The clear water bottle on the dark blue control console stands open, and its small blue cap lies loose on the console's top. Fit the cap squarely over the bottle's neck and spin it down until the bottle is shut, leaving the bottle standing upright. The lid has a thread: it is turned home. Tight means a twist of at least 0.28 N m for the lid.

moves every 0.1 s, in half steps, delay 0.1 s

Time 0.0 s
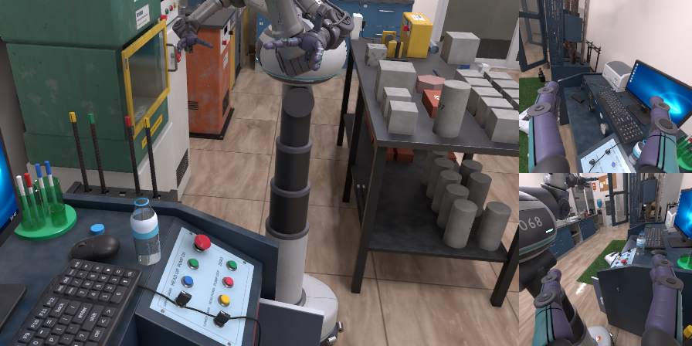C530 R450599612532507405405505468083t500450596i508549597m492549597e480565669 L515558460447508415415487552083t500550596i508451597m492451597e502526529

hold
L490506503502502498500t500496500i500504500m500504500
L474516506503506492500t500493500i500507500m500507500
L453528510505510486500t500490500i500510500m500510500
L435540511509514481500t500489500i500511500m500511500
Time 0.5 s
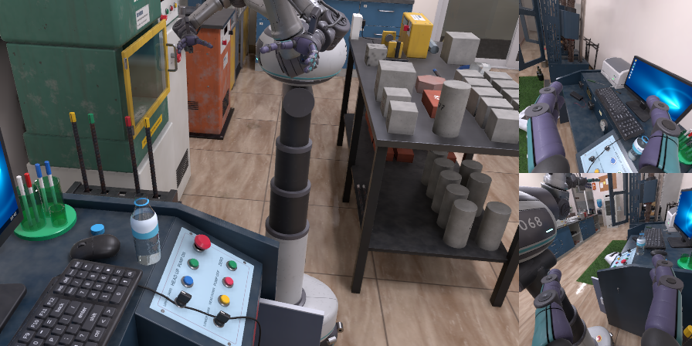C530 R450599612532507405405505468083t500450596i508549597m492549597e480565669 L511560461445511417416490554078t500545596i508456597m492456597e500527529

L421548514510516477500t500490500i500511500m500511500
L413552517512518475500t500492500i500511500m500511500e440534523
L411554519512520475500t500494500i500505500m500505500e440538525
L411554519512520475500t500495500i500504500m500504500e446540528
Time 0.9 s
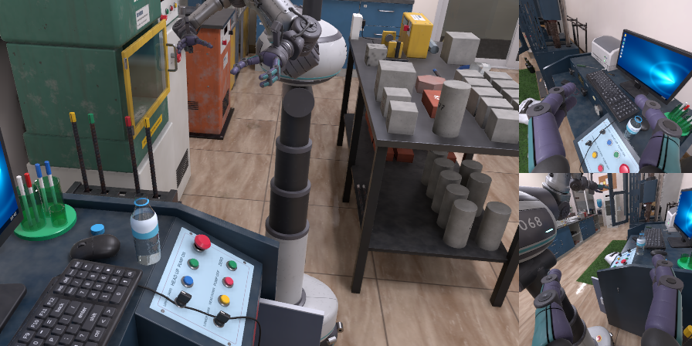C530 R450599612532507405405505468083t500450596i508549597m492549597e480565668 L493571464439528426423499563054t500534596i508468597m492468597e490532533

L411554517512520475500t500495500i500504500m500504500e452540530
L411556517510520473500t500499500i500506499m500506499e456542530
L413560517510520473500t500484497i500518497m500518497e466538527
L415562517512518475500t500501500i500501500m500501500e483520517
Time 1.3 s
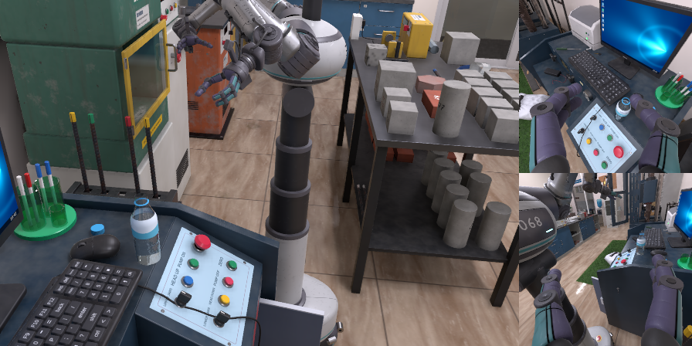C530 R450599612532507405405505468083t500450596i508549597m492549597e480565668 L474583468436545438433508574045t500530596i508473597m492473597e479541539

L419562515510516479500t500500499e498502506
L419564517509514483500t500505500i500492501m500492501e502498496
L421568516505510488500t500502500e497504488
L421570516503506492500e489514485
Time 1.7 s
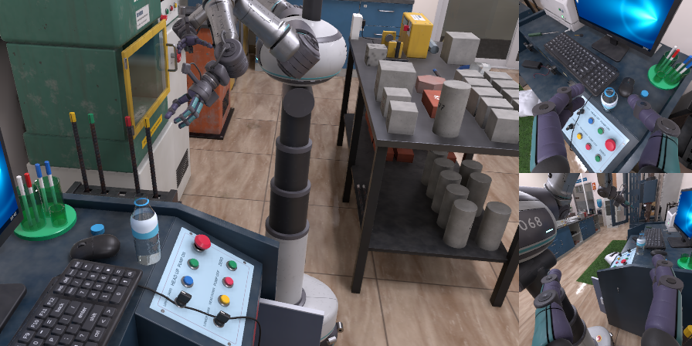C530 R450599612532507405405505468083t500450596i508549597m492549597e480565668 L456597472437559449444511582042t500528596i508474597m492474597e477544541

L423572516503506492500
L425574516503506492500e471542486
L427576514504504494500e471548486
L429576514504504494500e473552484
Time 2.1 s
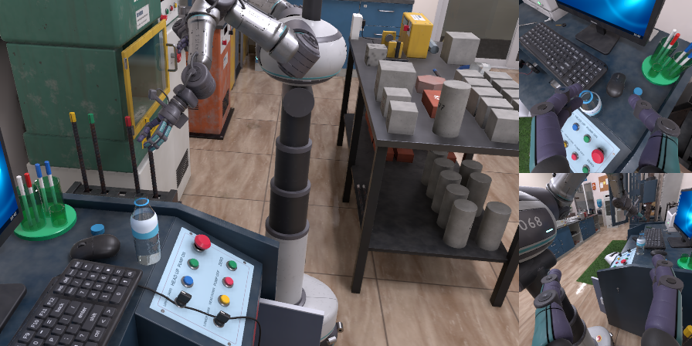C530 R450599612532507405405505468083t500450596i508549597m492549597e480565669 L440613475439564453448513584044t500528596i508473597m492473597e473549538

L429576514504506494500e476552478
L429576514504506494500e478558476
L427578516504506494500e482562475
L427578516504504494500e487564467
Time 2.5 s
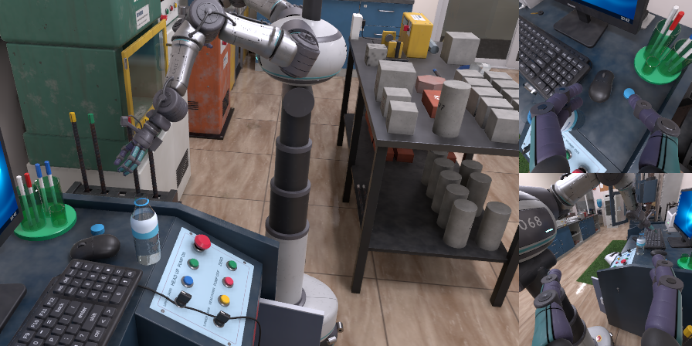C530 R450599612532507405405505468083t500450596i508549597m492549597e480565668 L424630478441568457451513586044t500528596i508473597m492473597e467561534

L429574516504504494500
L433572513502506494500
L443560511502506496500
L457544510502504498500
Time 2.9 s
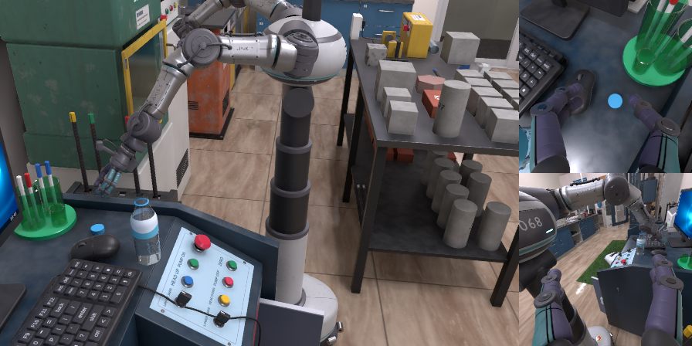C530 R450599612532507405405505468083t500450596i508549597m492549597e480565669 L410647481443572460455513588044t500528596i508473597m492473597e465576526

L474522504
L490506501
L498500500
hold
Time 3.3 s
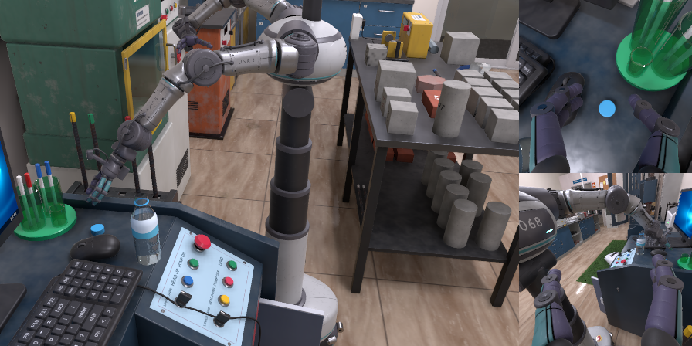C530 R450599612532507405405505468083t500450596i508549597m492549597e480565669 L405651482443572461456513589044t500528596i508473597m492473597e467584520

hold
R502504500 L500504500
R502518500e500518500 L500518500e502520498
R500536500e500536500 L500534500e500536498
R500544500e500546500 L500544500e500546498
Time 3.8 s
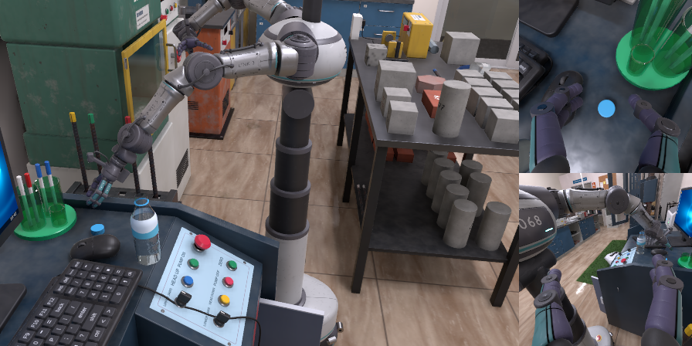C530 R450602612532507405405505468083t500450596i508549597m492549597e480567669 L405654482443572461456513589044t500528596i508473597m492473597e467586520

R500542500e500544500 L500544500e500544498
R500534500e502538500 L502534500e500536500
R500520500 L500518500e500520502
L500504500e500506502
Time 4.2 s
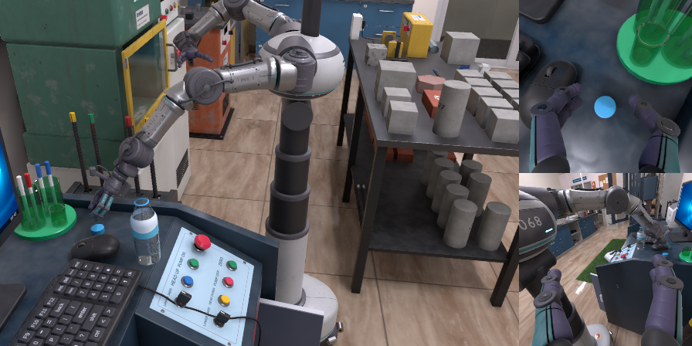C530 R450610612532507405405505468083t500450596i508549597m492549597e480577669 L405662482443572461456513589044t500528596i508473597m492473597e467596520

hold
R502500500 L502500500500500498500
hold
L500500500t500499500i500501500m500501500
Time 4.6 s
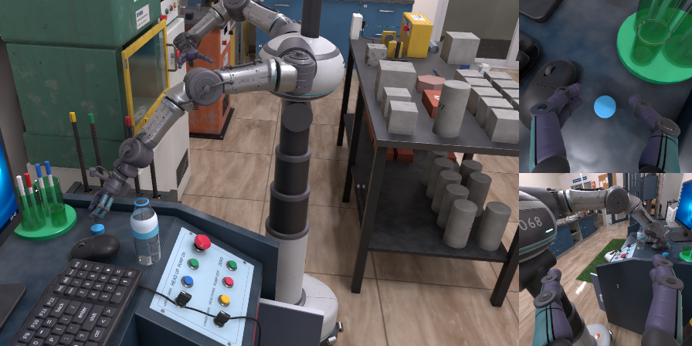C530 R450610612532507405405505468083t500450596i508549597m492549597e480577669 L405662482443573461456513589044t500528596i508473597m492473597e467596520

L502508500t500496500i500503500m500503500
L506516500t500499500i500501500m500501500
L506526502t500496500i500503500m500503500
L504534502t500501500i500501500m500501500
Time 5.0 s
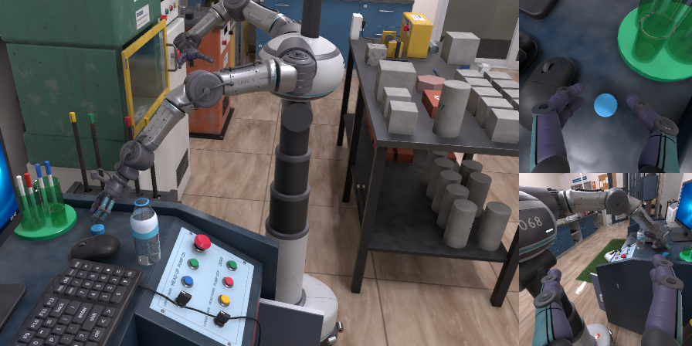C530 R450610612532507405405505468083t500450596i508549597m492549597e480577669 L406665482443573461456513589041t500526596i508474597m492474597e467597520

L502532500t500501500i500500501m500500501
L502524498t500501500i500499500m500499500
L500516500
L500510500
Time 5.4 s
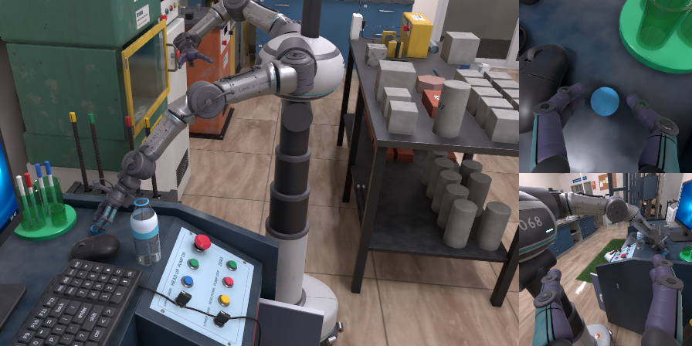C530 R450610612532507405405505468083t500450596i508549597m492549597e480577669 L406671482443573461456513589041t500526596i508475597m492475597e468604519

L500506500
hold
hold
L502500500t500499500i500501500m500501500
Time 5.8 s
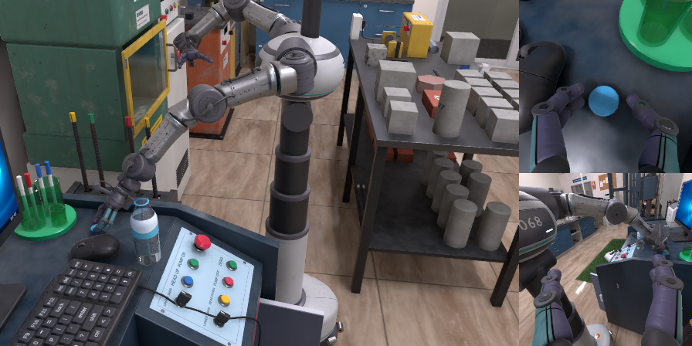C530 R450610612532507405405505468083t500450596i508549597m492549597e480577669 L406672482443573461456513589041t500526596i508474597m492474597e469606519

L502502500t500496500i500504500m500504500
Lt500495500i500505500m500505500
Lt500495500i500505500m500505500
Lt500495500i500505500m500505500
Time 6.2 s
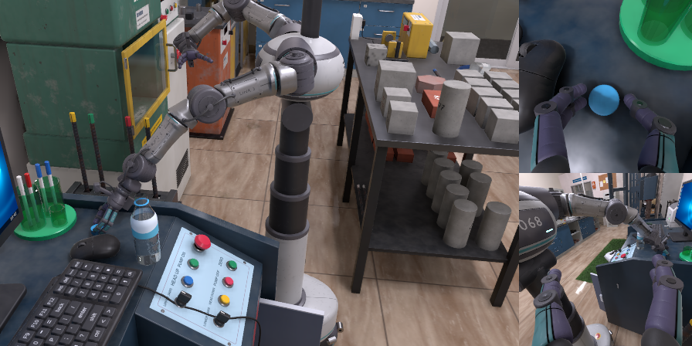C530 R450610612532507405405505468083t500450596i508549597m492549597e480577669 L406673482443573461456513589033t500522596i508478597m492478597e469606519

Lt500495500i500505500m500505500
Lt500495500i500505500m500505500
Lt500499500i500505500m500503500
Li500505500m500500499
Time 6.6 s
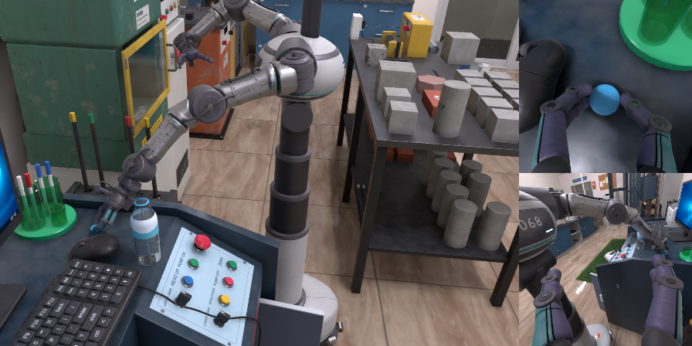C530 R450610612532507405405505468083t500450596i508549597m492549597e480577669 L406672482443573461456513589026t500519596i508483597m492481597e469606519

Li500505500
Li500505500
Li500505500
Li500505500m500500501
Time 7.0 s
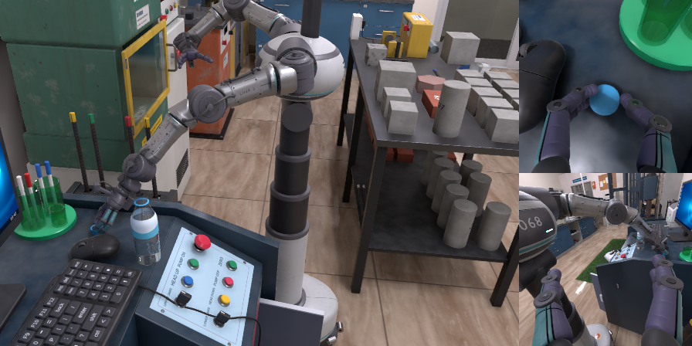C530 R450610612532507405405505468083t500450596i508549597m492549597e480577669 L406672482443573461456513589024t500519596i508489597m492480596e469606519

Li500505500
Li500505500
Li500505500
Li500506500
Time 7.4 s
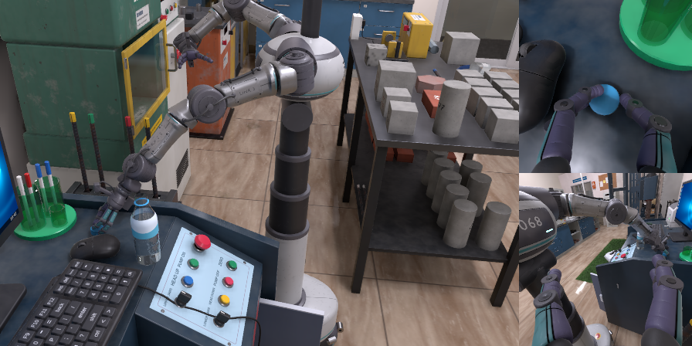C530 R450610612532507405405505468083t500450596i508549597m492549597e480577669 L406672482443573461456513589022t500519596i508494597m492479597e469606519

Lt500495499i500503499m500504499
Lt500490497i500505497m500509498
Lt500489497i500505497
Lt500495499i500501499m500507499
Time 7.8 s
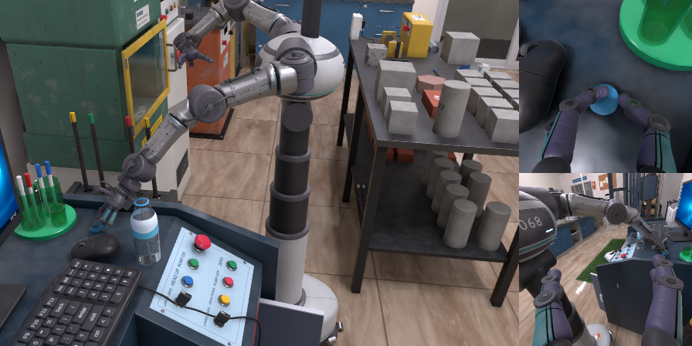C530 R450610612532507405405505468083t500450596i508549597m492549597e480577669 L406672482443573461456513589016t500517596i508499596m492480597e469606519

Lm500508498
Li500499500m500509498
L500498500t500495499i500501500
L500484500t500494498
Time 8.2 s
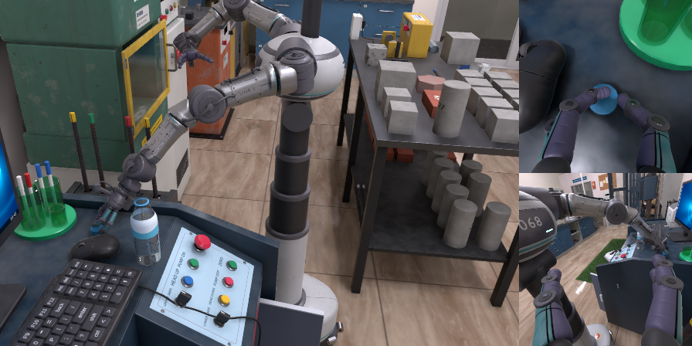C530 R450610612532507405405505468083t500450596i508549597m492549597e480577669 L406672482443573461456513589016t500517596i508499595m492480597e469606519

L502466500
L504442498t500493498m500509498
L507422493
L517408485500498500500i500501499
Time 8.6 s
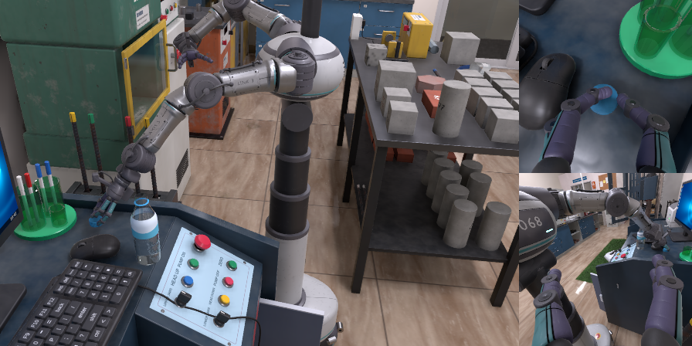C530 R450610612532507405405505468083t500450596i508549597m492549597e480577669 L406663482443573461456513589015t500516596i508501595m492480597e467598521

L524402478500496500500t500493498m500510497
L526400474500496500500
L528400472
L535408465500498500500t500492498m500511498
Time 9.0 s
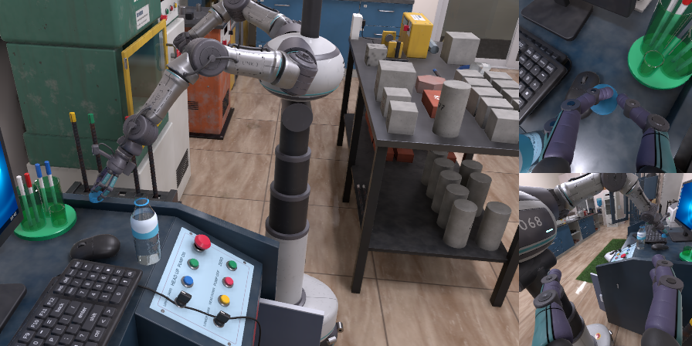C530 R450610612532507405405505468083t500450596i508549597m492549597e480577669 L411643477444572460454513588014t500516596i508501594m492480597e469578519

L543418456500496500500i500501500
L552444448500494500500
L558470443500494500500t500492497m500512497
L557488441500494500500m500513496
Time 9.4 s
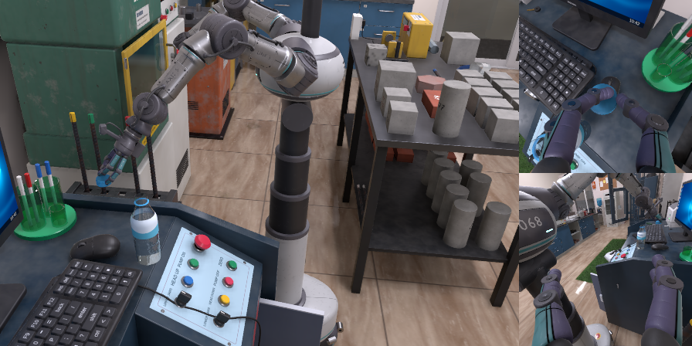C530 R450610612532507405405505468083t500450596i508549597m492549597e480577669 L423628466445573458451513586013t500516596i508502594m492479597e482562508

L556498443t500491497i500501499
L544504454500496500500m500514496
L532502469
L517500485i500501500
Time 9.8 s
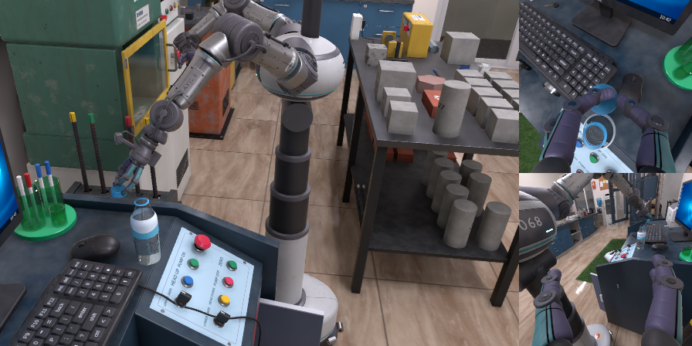C530 R450610612532507405405505468083t500450596i508549597m492549597e480577669 L432628456446573457449513585013t500515596i508503593m492480597e488562502

hold
Lt500490497
hold
Li500501499m500515496
L506500504498500500500t500490496
L513500509t500489496
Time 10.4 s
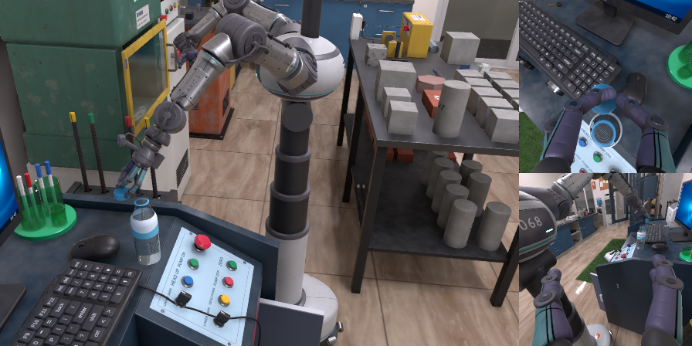C530 R450610612532507405405505468083t500450596i508549597m492549597e480577669 L433628455447573457449513585012t500515596i508504593m492480597e490562501

L523500514498500498500
L530502518496500498500
L530504520496500498500e470488549
L526506518496500498500
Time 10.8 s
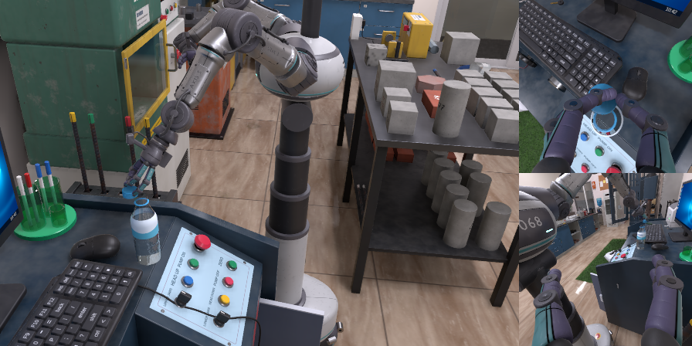C530 R450610612532507405405505468083t500450596i508549597m492549597e480577669 L437628458447572455449515585012t500515596i508505592m492480597e486559507

L517508511
L506512502
L502514498
L500512500
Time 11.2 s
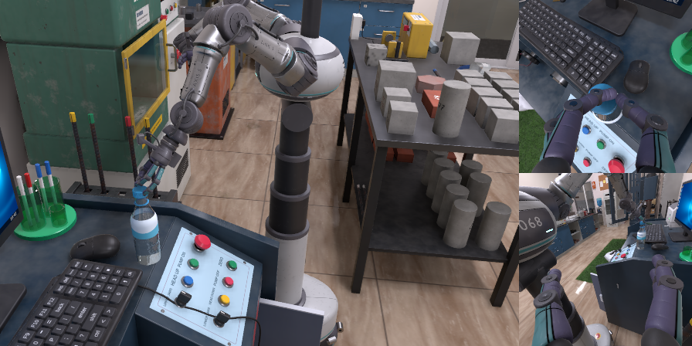C530 R450610612532507405405505468083t500450596i508549597m492549597e480577669 L441630460448571454449517584012t500515596i508505592m492480597e482559513

L500510502
L502510500i500501500m500517495
hold
hold
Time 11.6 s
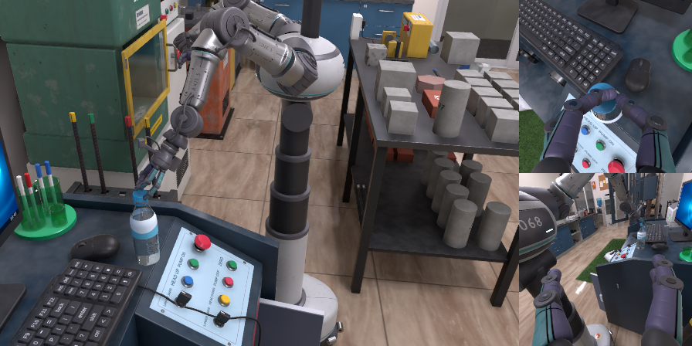C530 R450610612532507405405505468083t500450596i508549597m492549597e480577669 L441632460448571454449517584011t500515596i508505592m492479597e480561513

hold
L500500500t500495498m500508498
Lt500499500m500500501
Lt500501500i500499500m500499500
